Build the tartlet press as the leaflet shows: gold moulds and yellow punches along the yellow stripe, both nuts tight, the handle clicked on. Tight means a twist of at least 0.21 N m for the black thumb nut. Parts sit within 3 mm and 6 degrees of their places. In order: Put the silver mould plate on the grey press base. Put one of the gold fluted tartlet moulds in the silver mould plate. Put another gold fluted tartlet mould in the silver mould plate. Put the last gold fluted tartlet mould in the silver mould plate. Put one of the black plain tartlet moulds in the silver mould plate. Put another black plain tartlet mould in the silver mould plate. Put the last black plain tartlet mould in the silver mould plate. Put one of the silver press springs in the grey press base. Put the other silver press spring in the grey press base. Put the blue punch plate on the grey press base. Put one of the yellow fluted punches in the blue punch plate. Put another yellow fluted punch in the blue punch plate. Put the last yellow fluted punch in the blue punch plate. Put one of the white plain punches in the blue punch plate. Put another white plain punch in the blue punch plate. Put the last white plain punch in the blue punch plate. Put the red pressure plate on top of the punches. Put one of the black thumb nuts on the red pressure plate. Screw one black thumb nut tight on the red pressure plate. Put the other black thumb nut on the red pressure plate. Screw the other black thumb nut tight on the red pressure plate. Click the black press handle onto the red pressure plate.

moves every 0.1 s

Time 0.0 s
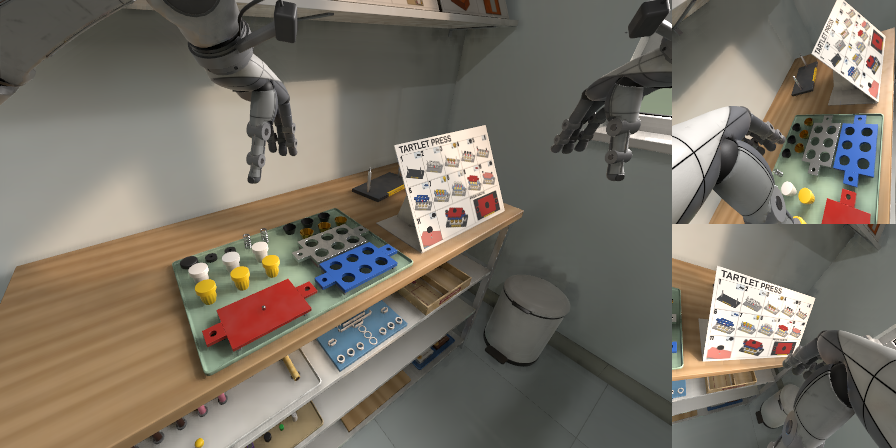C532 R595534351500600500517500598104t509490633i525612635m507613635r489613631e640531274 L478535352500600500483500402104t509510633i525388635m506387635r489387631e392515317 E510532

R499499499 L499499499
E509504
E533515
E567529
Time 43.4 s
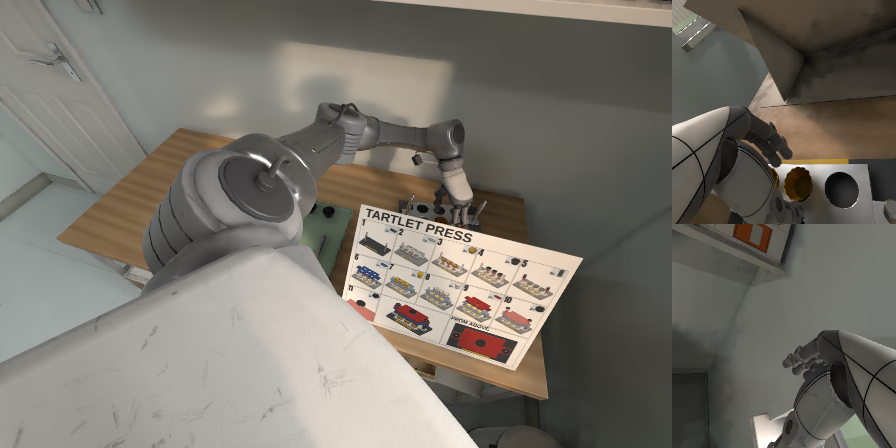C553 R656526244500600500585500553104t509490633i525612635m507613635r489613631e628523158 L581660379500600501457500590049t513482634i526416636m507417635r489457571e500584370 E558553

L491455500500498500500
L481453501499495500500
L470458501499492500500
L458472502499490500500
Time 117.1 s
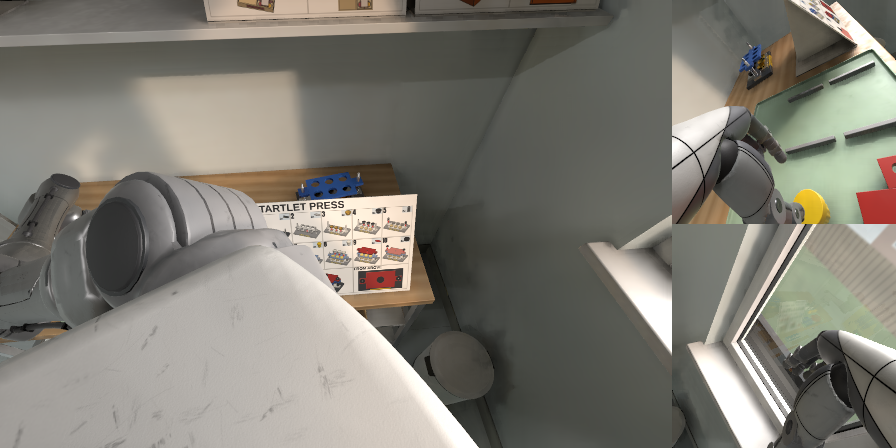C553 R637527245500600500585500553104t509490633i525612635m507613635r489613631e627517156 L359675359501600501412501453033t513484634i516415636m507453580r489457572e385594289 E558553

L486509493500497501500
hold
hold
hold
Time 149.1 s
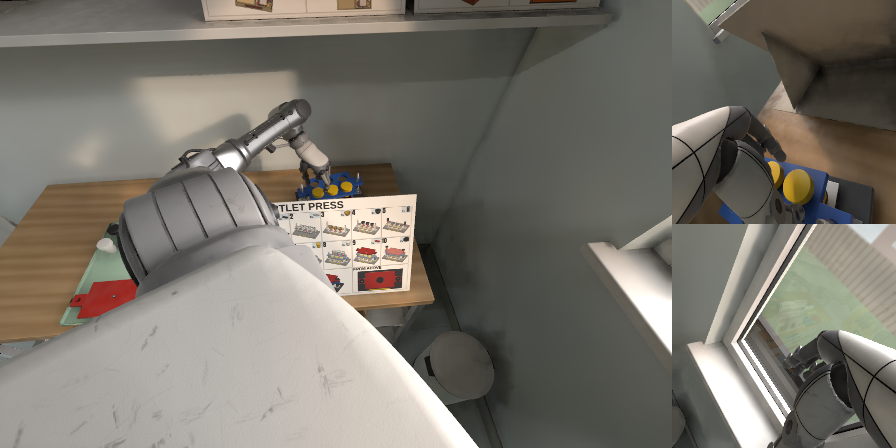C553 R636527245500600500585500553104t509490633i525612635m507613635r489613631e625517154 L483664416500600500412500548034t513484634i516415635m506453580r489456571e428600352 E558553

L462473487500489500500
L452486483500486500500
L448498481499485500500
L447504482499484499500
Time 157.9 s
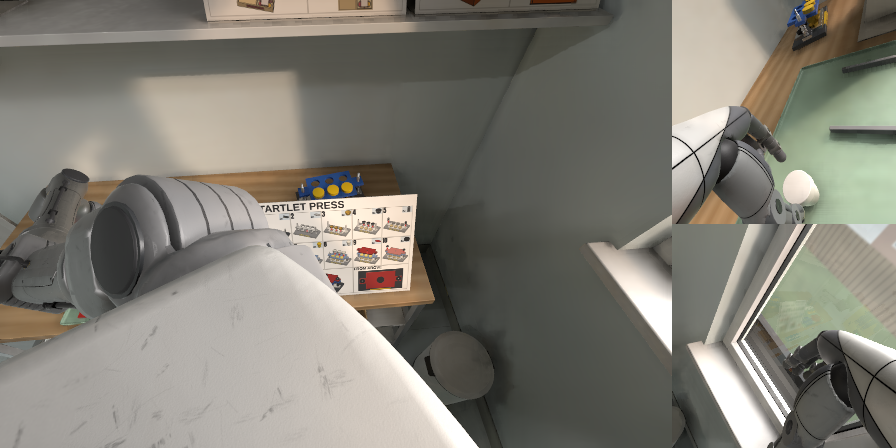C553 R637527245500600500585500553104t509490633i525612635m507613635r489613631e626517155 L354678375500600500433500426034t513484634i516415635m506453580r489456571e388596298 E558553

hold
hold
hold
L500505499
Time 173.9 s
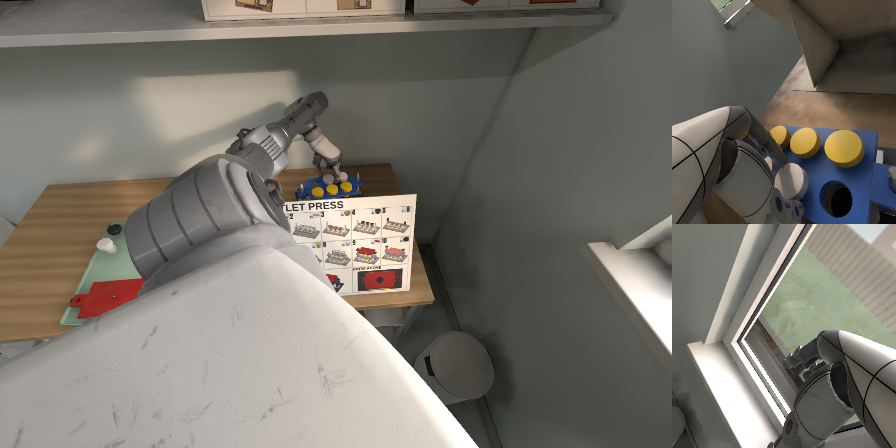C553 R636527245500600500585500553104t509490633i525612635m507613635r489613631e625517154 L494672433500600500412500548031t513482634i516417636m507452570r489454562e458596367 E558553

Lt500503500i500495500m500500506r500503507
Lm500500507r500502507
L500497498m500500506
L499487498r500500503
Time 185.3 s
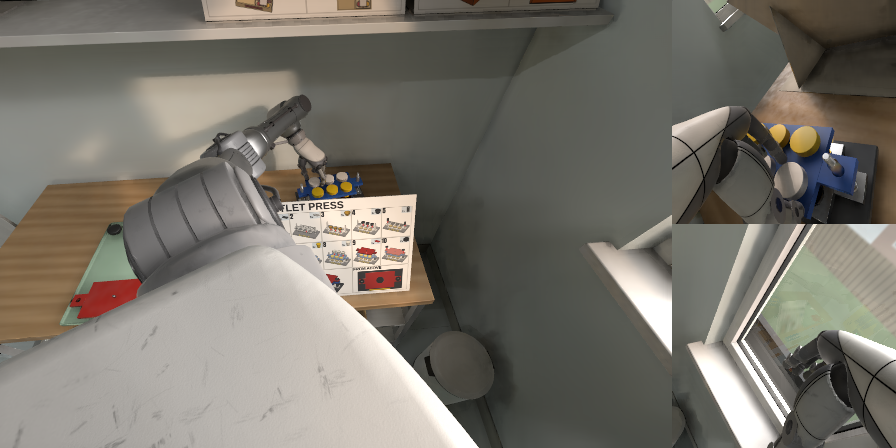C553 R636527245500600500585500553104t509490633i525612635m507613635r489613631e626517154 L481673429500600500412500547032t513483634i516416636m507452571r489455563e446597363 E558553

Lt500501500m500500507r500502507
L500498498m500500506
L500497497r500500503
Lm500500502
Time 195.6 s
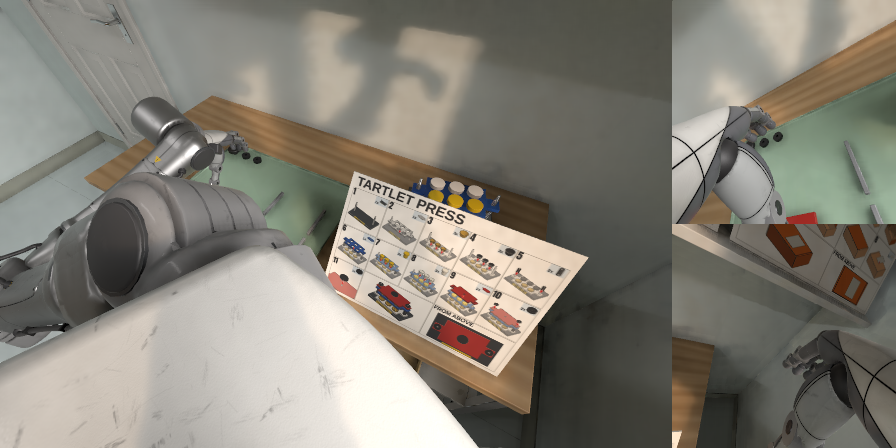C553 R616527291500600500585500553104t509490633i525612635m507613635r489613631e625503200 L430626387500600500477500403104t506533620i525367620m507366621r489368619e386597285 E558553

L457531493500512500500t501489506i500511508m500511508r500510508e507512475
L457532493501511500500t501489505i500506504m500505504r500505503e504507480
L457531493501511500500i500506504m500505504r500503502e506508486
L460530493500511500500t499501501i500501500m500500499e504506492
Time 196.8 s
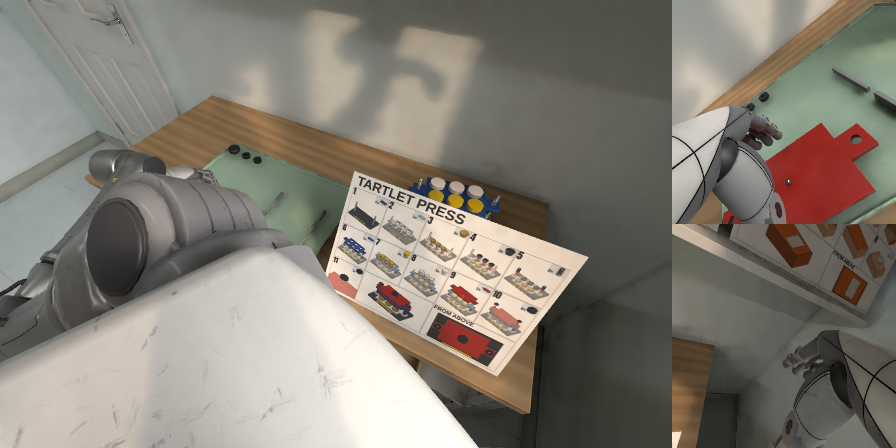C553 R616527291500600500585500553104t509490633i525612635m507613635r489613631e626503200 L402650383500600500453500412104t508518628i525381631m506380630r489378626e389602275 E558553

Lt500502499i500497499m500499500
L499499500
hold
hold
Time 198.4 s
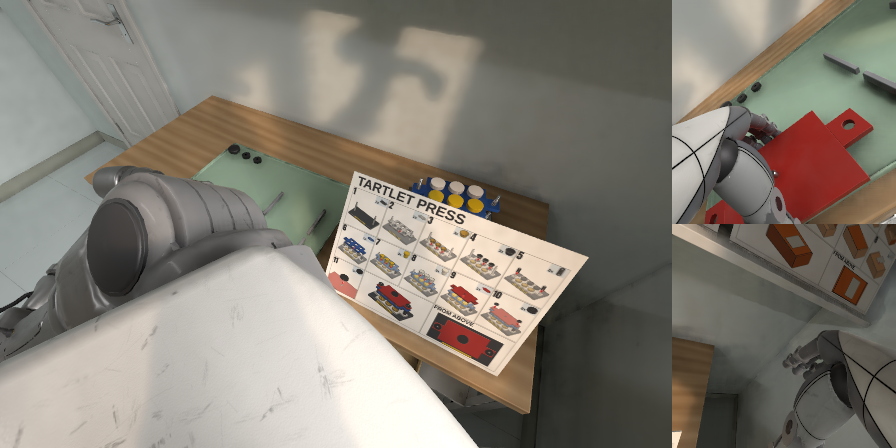C553 R616527291500600500585500553104t509490633i525612635m507613635r489613631e626503200 L400658380500600500453500412104t509507634i525379630m506380631r489381629e392604272 E558553

L498500495t499494501i500504501m500502500r500502501
Lt499483503i500513504m500507502r500505501
Lt500468502i499520505m500511502r500507502
Lt500462501i499519505m500510502
Lt500463500m500510501
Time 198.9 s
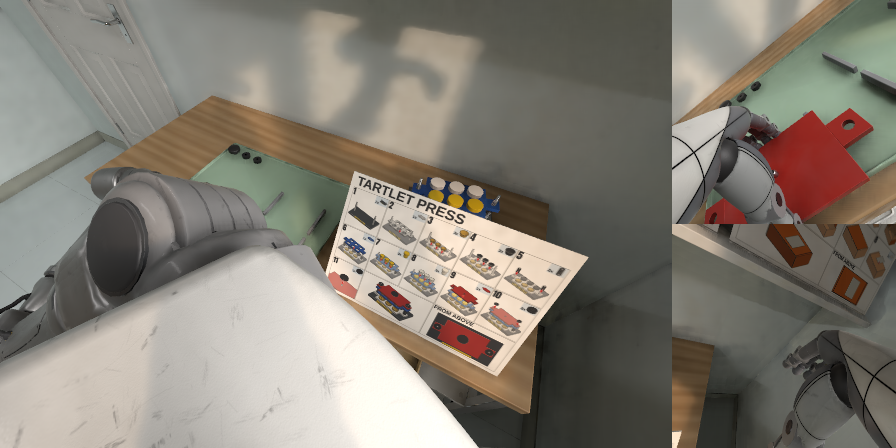C553 R616527291500600500585500553104t509490633i525612635m507613635r489613631e626503200 L400658379500600500453500412103t510501635i525381630m507382631r489382628e391604271 E558553

L500498499t500464500
L501490499500501500500t500464500r500506502
L505482500500504500500t500464500i499520505
L515479503501509500500t500464500r500507502
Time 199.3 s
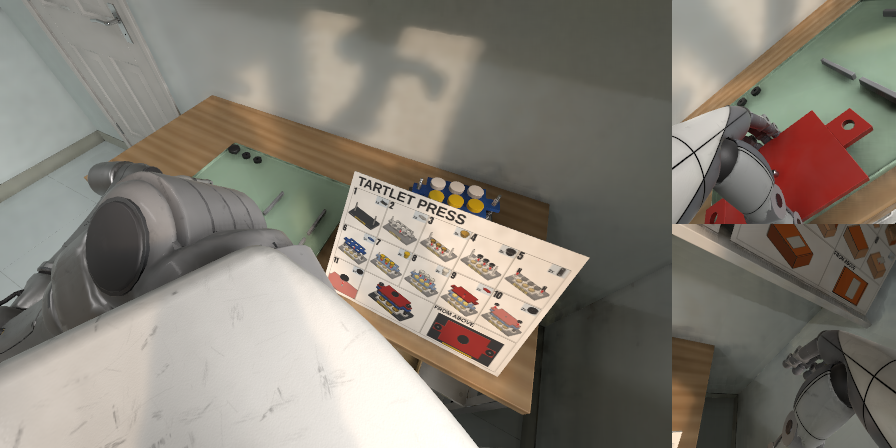C553 R616527291500600500585500553104t509490633i525612635m507613635r489613631e626503200 L401654379500600500449500414103t510500635i525381630m507381631r489381629e390602271 E558553

L525483505501515499500t500464500
L531487506500519499500t500464500e495494521
L532491507500520500500t500464500e497496523
L533492508500519500500t500464500e497495525
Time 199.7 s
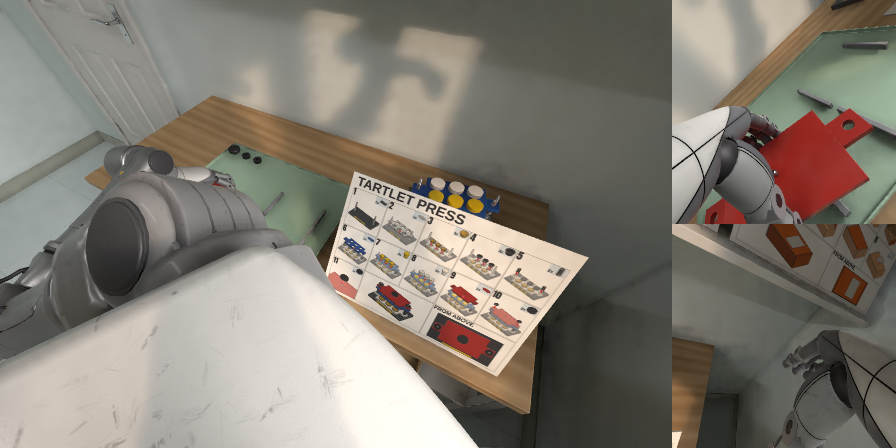C553 R616527291500600500585500553104t509490633i525612635m507613635r489613631e626503200 L414650382500600500428500431103t510500635i525381630m507381631r489381629e388599279 E558553

L532492508500519500500t500464500
L532491507500520499500t500464500
L533491506500520499500t500464500
L533492507500520499500t500464500
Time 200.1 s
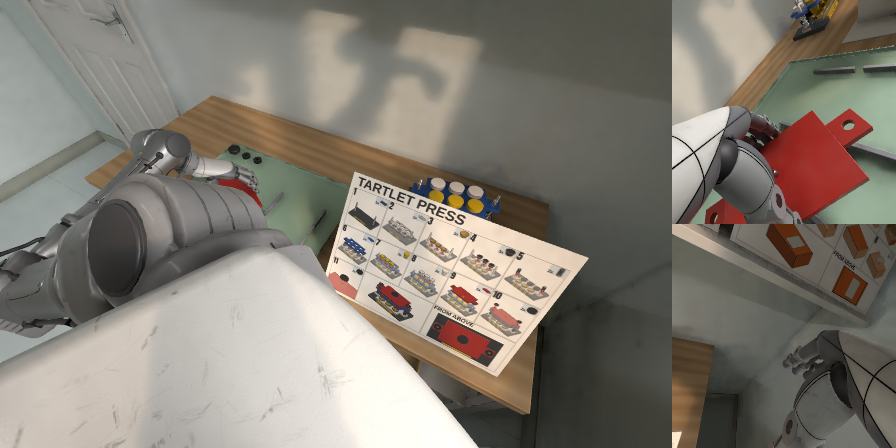C553 R616527291500600500585500553104t509490633i525612635m507613635r489613631e626503200 L426648385500600500413500451103t510500635i525381630m507381631r489381629e387597290 E558553

L532492507500520499500t500464500
L532492507501519499500t500464500
L532492507500519500500t500464500m500511502
L533492507500519500500t500465500
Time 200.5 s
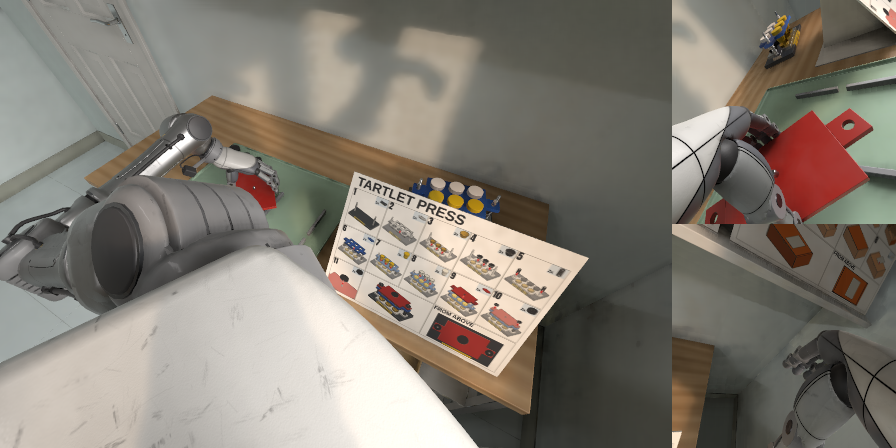C553 R616527291500600500585500553104t509490633i525612635m507613635r489613631e626503199 L442645389500600500402500481103t510500635i525381630m507381631r489381629e388595303 E558553

L532491507500519500500t500465500
L532491507500520499500t500465500
L532492506500520499500t500464499
L532492507501519499500t500464499
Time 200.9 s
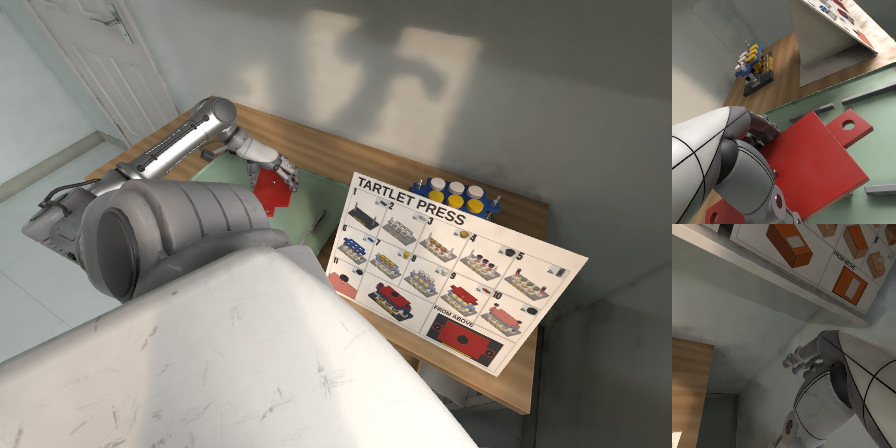C553 R616527291500600500585500553104t509490633i525612635m507613635r489613631e626503199 L456643392500600500401500510103t510500635i525381631m507381631r489381629e393593318 E558553

L532492507501519500500t500464499r500507502
L533491507500520500500t500465500
L533491506500520500500t500465500
L533491506500519499500t500464500i499519504
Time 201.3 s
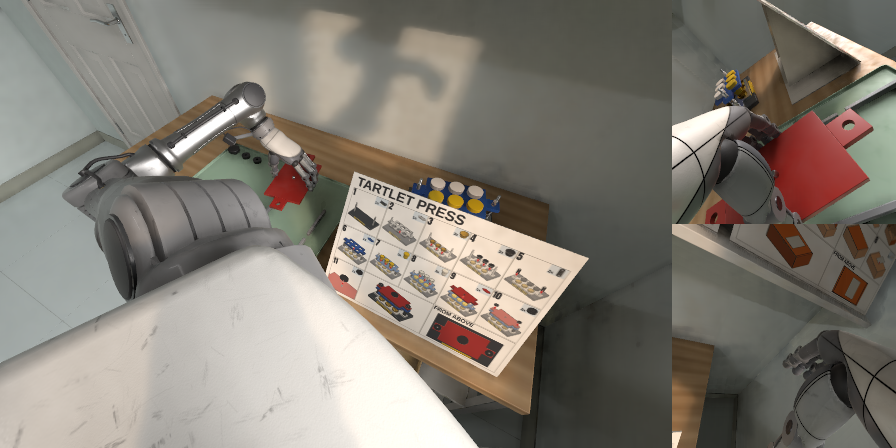C553 R616527291500600500585500553104t509490633i525612635m507613635r489613631e626503199 L469641395500600500408500539103t510501635i525382631m507382632r489382629e401591333 E558553

L533491506500519499500t500464500
L533491506500519500500t500464500
L534491506500519500500t500464500
L534491505500519499500t500464500
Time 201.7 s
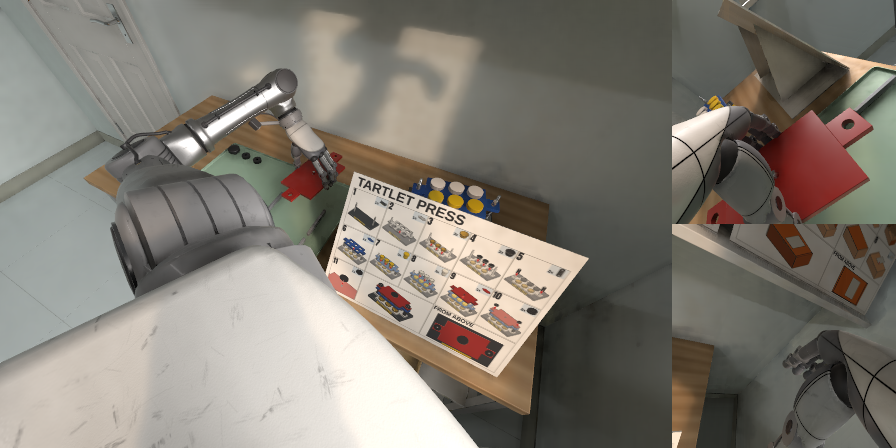C553 R616527290500600500585500553104t509490633i525612635m507613635r489613631e625503199 L482638398500600499420500560103t510501635i525382631m507382632r489382629e412589347 E558553

L535491505501519499500t500464500
L535491505501519500500t500464500
L536490504500520500500t500464500
L537490503500520499500t500464500e540489529
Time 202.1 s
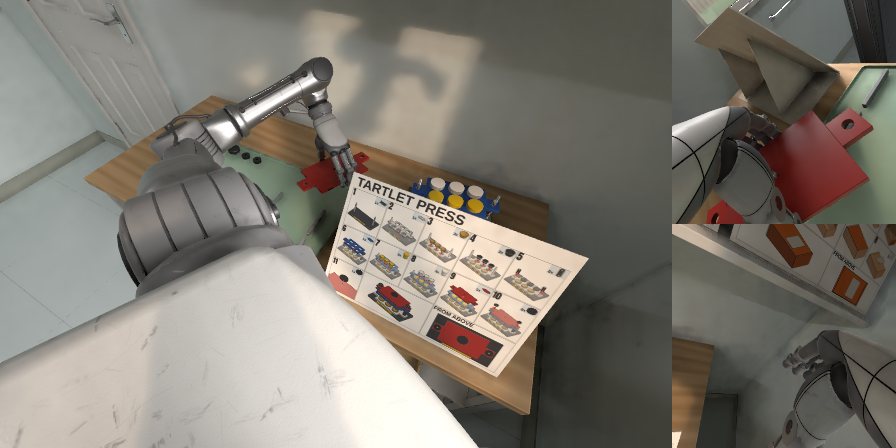C553 R616527290500600500585500553104t509490633i525612635m507613635r489613631e625503199 L499635401500600499444501583103t510501635i525382631m507382632r489382629e428587359 E558553

L538490503500519499500t500464500e539481528
L538490502501519500500t500464500e541479527
L539490501501519499500t500464500e544481524
L541490501500519499500t500464500e548484521
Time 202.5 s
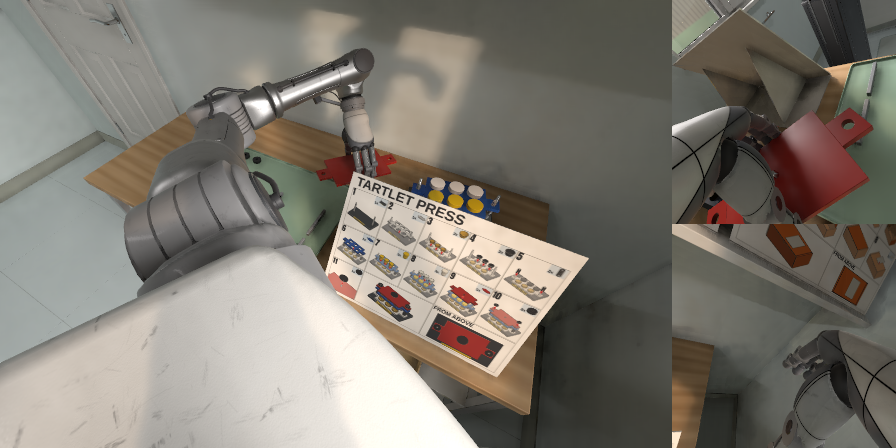C553 R616527290500600500585500553104t509490633i525612635m507613635r489613631e625503199 L513633402500600499466500594103t510501635i525382631m507382632r489382629e444579370 E558553

L542489500500519499500t500464500e551486518
L545489498501519499500t500464500e554486516
L548488495501519499500t500464500e556484513
L551488492501519500500t500464500e560481510
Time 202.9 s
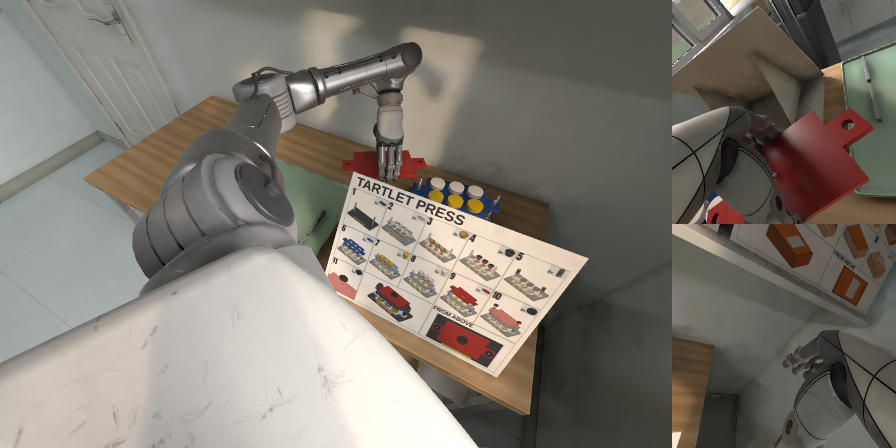C553 R616527290500600500585500553104t509490633i525612635m507613635r489613631e625503199 L535629402500600499498501600103t510501635i525382631m507382632r489382629e466573377 E558553

L553487489501518500500t500464500m499510501e563480507
L553487484500515499500t500464500e559480503
L552487480500512499500t500464500e555485498
L552488477501510499500t500464500e553488494
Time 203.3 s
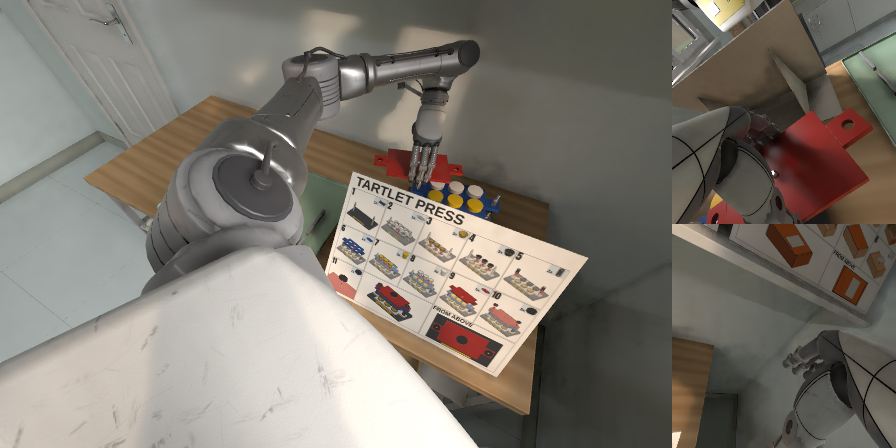C553 R615527290500600500585500553104t509490633i525612635m507613635r489613631e624503199 L554626397500600499517501599103t510501635i525382631m506382631r489382629e489565378 E558553

L552489475501508499500t500464500m500510501e554489491
L551493474500507500500t500464500e557495486
L549499475500507500500t500464500
L537510481501506499500t500464500
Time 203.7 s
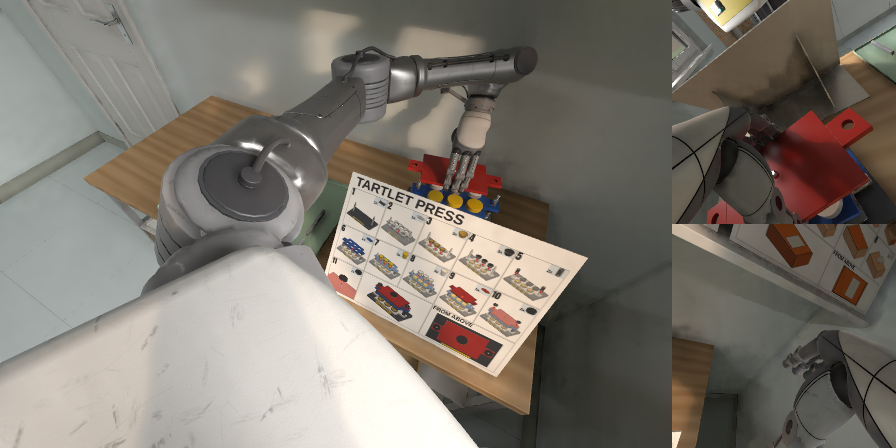C553 R615527290500600500585500553104t509490633i525612635m507613635r489613631e624503199 L576624387499600499528501596103t510501635i525382631m506382631r489382629e511563373 E558553

L522518487501504499500t500464500
L508514493t500464500
Lt500464500
Lt500464500
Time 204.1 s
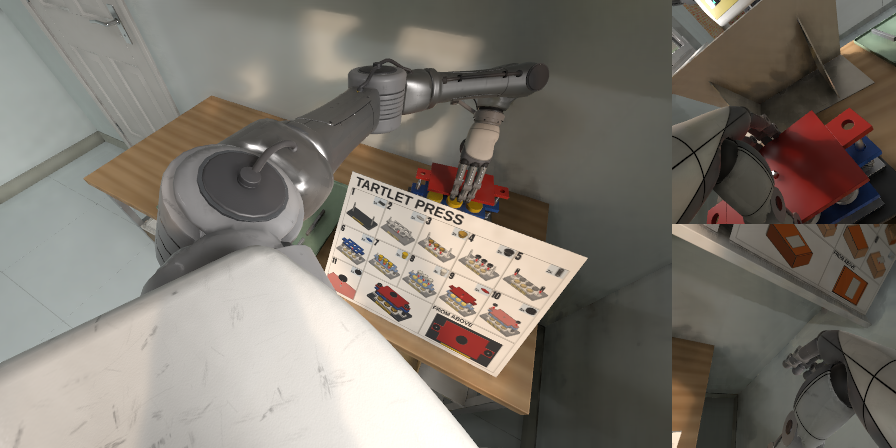C553 R615527290500600500585500553104t509490633i525612635m507613635r489613631e624503199 L582630384500600500532501595103t510501635i525382631m506382631r489382629e517566369 E558553

Lt500464500
Lt500464500
L500498498t499464500
L500501498t499464500
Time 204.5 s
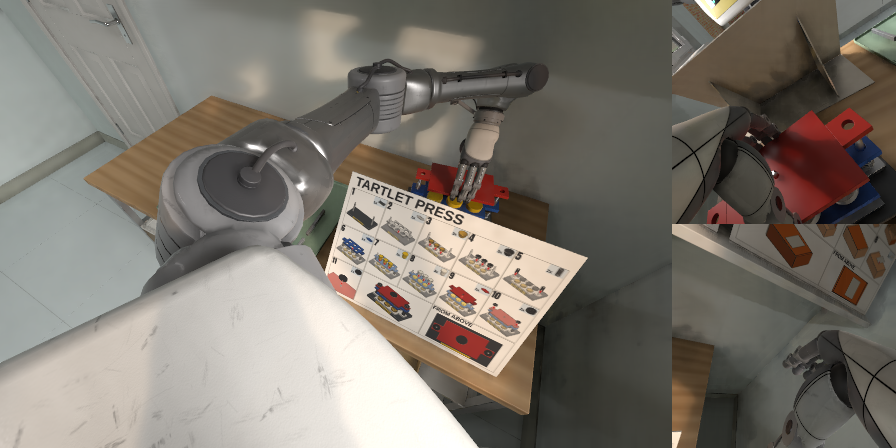C553 R615527290500600500585500553104t509490633i525612635m507613635r489613631e624503199 L582630384500600500532500595103t510501635i525382631m506382631r489382629e517566369 E558553

L499505499500501500500t499464500
L499509498t499464500
L499512498t499464500
L499513498t499482502i500509503m500505501r500503501
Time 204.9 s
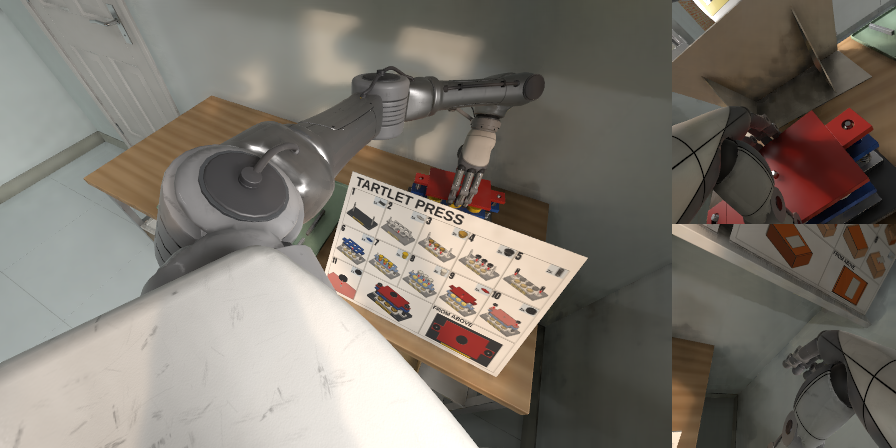C553 R615527290500600500585500553104t509490633i525612635m507613635r489613631e624503199 L582635384499600499532501595103t510501635i525382631m506382631r489382629e519568368 E558553

L499511498t500501500i500500501m500500501r500500501
L499507498i500499499m500499499r500499500
Lm500500499r500500499
L499500499t500499500i500500499m500500499r500499499
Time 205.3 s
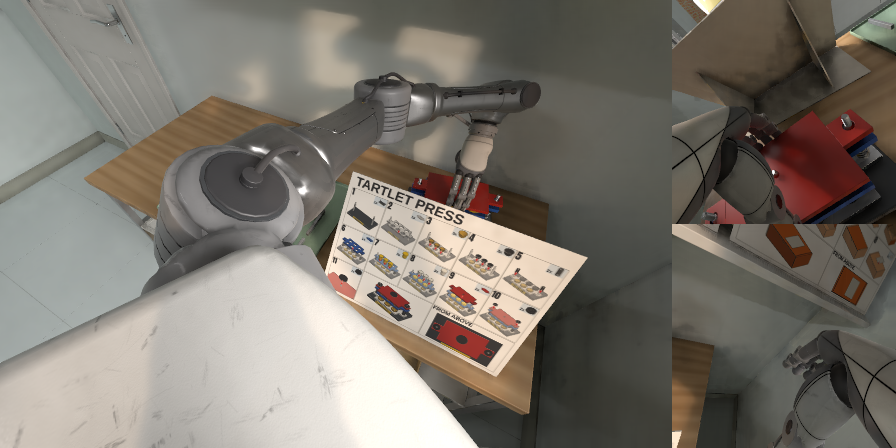C553 R615527290500600500585500553104t509490633i525612635m507613635r489613631e624503199 L582639384500600500532501595104t510503635i525380629m507380630r489380628e520570367 E558553

Lt500501500i500499499m500499499r500499499
Lt499505498i500495496m500495496r500495496
Lt498516493i500490492m500491493r500493495
Lt498517493i500490494m500492495r500495496
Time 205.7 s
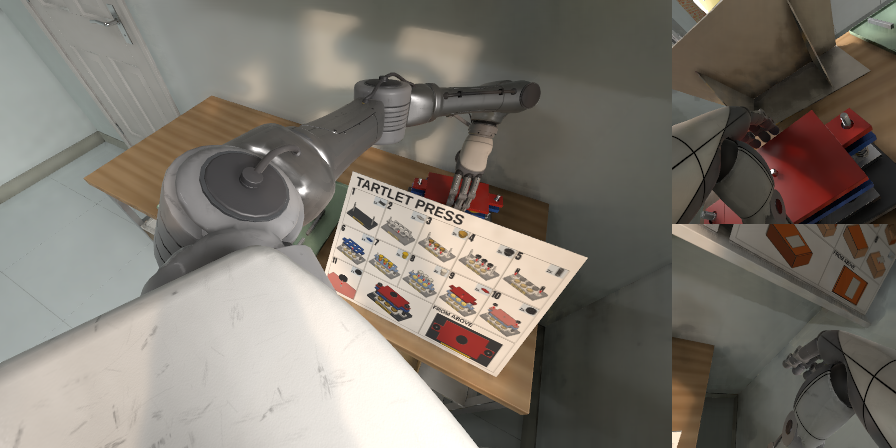C553 R615527290500600500585500553104t509490633i525612635m507613635r489613631e624503199 L582639384500600500532501595104t508514631i525372623m507373625r489374624e520570367 E558553

Lt499512494i500495498m500497499r500499499
Li500500501m500501501
L498498498i500503502m500503502r500501501
Li500503502m500503502
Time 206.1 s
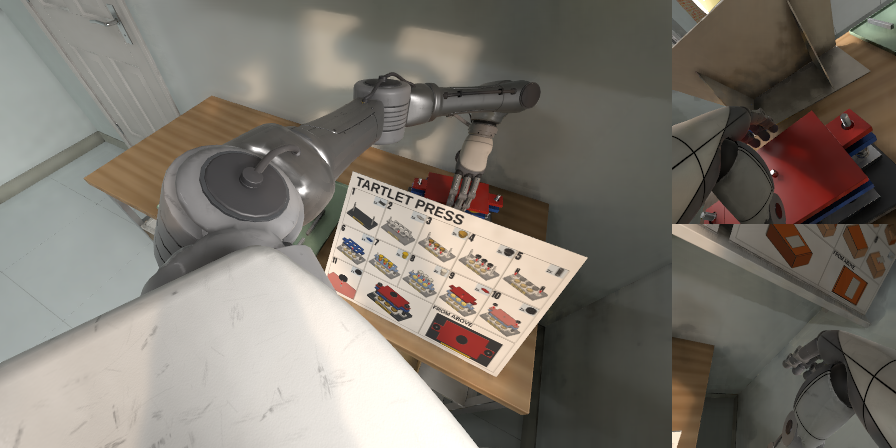C553 R615527290500600500585500553104t509490633i525612635m507613635r489613631e624503199 L582639384500600500532500595104t508521627i525371624m507373626r489374624e520570367 E558553

L499498498t500501500i500503502m500503502
Li500503502m500502502
Li500503502
L499497498i500502502
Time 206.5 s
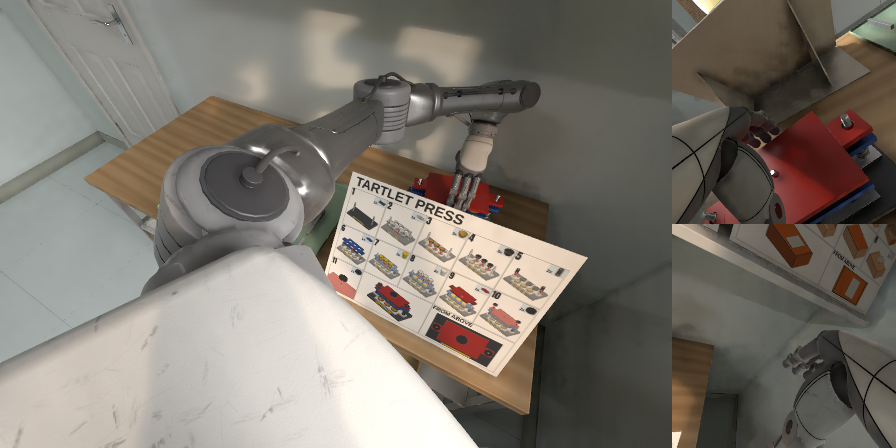C553 R615527290500600500585500553104t509490633i525612635m507613635r489613631e624503199 L582639384500600500532501595104t507522627i525374626m507375628r489375624e520570367 E558553

L499492498i500502502
L499486498i500501501
L499482498
L499483498
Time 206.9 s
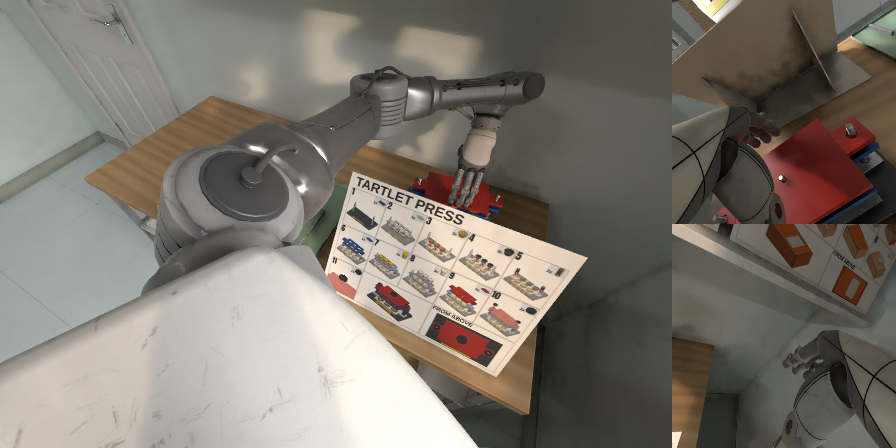C553 R615527290500600500585500553104t509490633i525612635m507613635r489613631e624503199 L582634384500600500532500595104t507522627i525376628m507375628r489375624e518568368 E558553

L499489498
L499495498
hold
hold
Lm500501500
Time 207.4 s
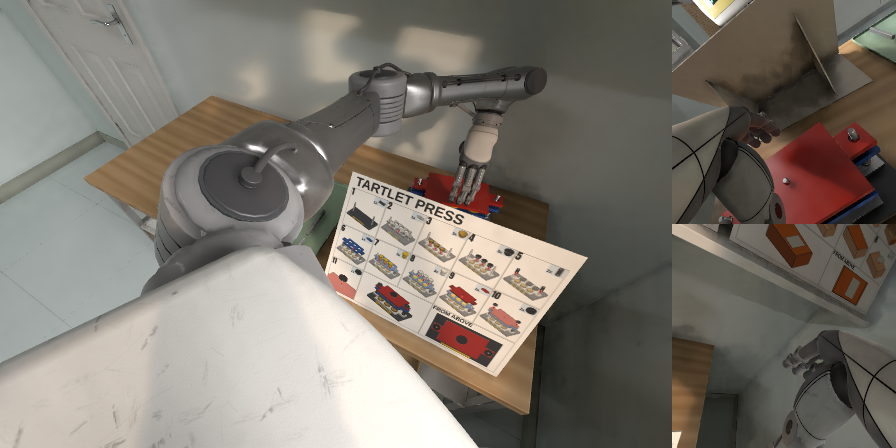C553 R615527290500600500585500553104t509490633i525612635m507613635r489613631e624503199 L582632384500600500532501595104t507522627i525376628m507375628r489375624e518567369 E558553

Lt500497502i497503503m499518502r499509503
Lt501493504i495508505m498555490r498545501
Lt501489506i493511506m500569466r500574474
Lt501491505i494509504m502551454r501563452
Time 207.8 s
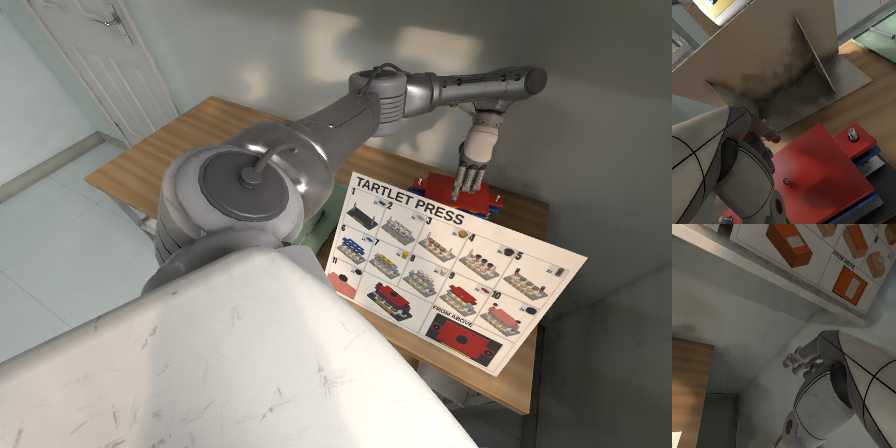C553 R615527290500600500585500553104t509490633i525612635m507613635r489613631e624503199 L582632384500600500532501595084t508514632i518384633m505442605r486441611e518567369 E558553

Li497505502m502521466r504531451
Lr501507474
Lm500501495
Lr500500497
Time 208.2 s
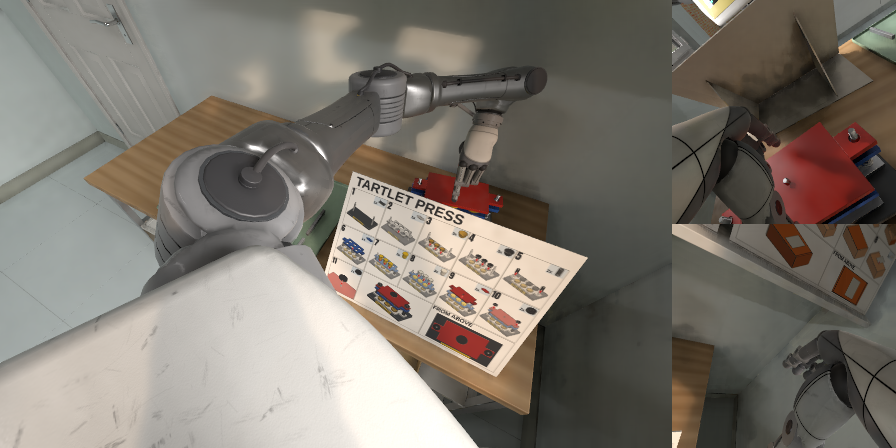C553 R615527290500600500585500553104t509490633i525612635m507613635r489613631e624503199 L582632384500600500532501595073t509510633i516388634m507453581r489457573e518567369 E558553

L497492499500498500500t501494501i500503501
L494482500500494500500t502491501i500507501e493489506
L489477502500489500500t502489501i500510501e482487510
L483480504500485500500t502489500i500510500
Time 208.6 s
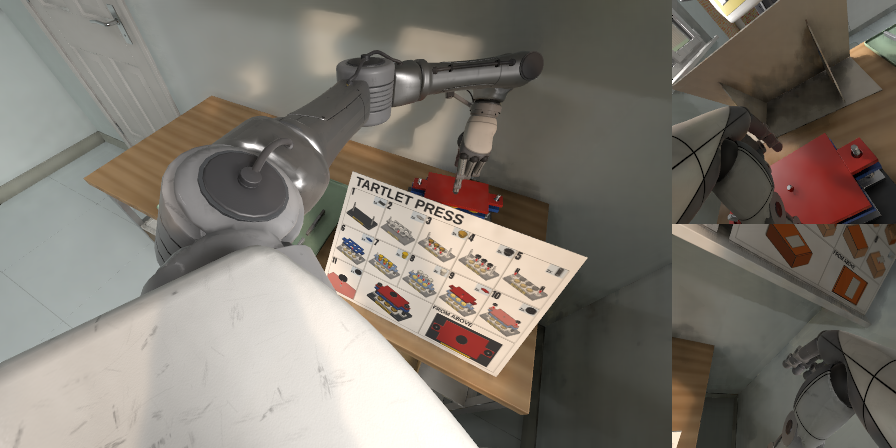C553 R615527290500600500585500553104t509490633i525612635m507613635r489613631e624503199 L579625385500600500522500598057t510499634i516397636m507453580r489456572e512564372 E558553

L480487506500482500500t502490500i500509500
L480492506500480499500t502490500i500509500
L480496506499480500500t502490500i500510500
L480497506499481500500t502489500i500511500
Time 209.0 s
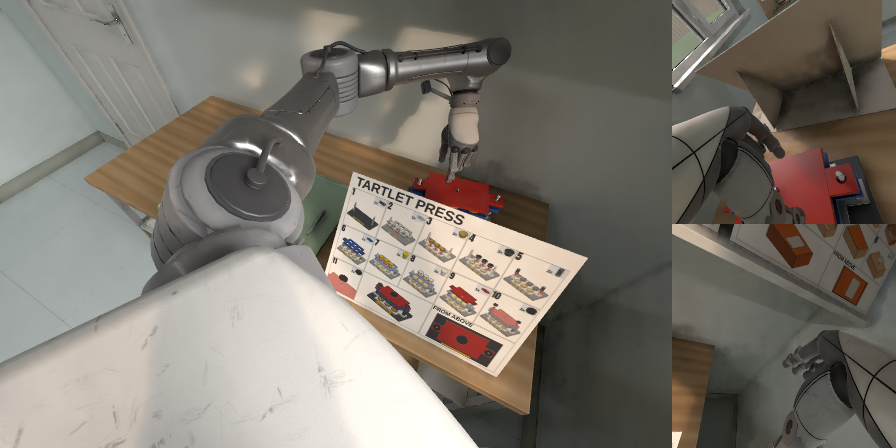C553 R615527290500600500585500553104t509490633i525612635m507613635r489613631e625503199 L571622388499600500494500600038t513486634i516410636m507453580r489456572e497562377 E558553

L481499505500481500500t502491500i500511500
L481499505500480499500t500499500i500503500
L480500505500480499500t500487498i501515498m500500497r500500498
L480501506500481499500t500502500i500503500m500499500r500500499e469494503
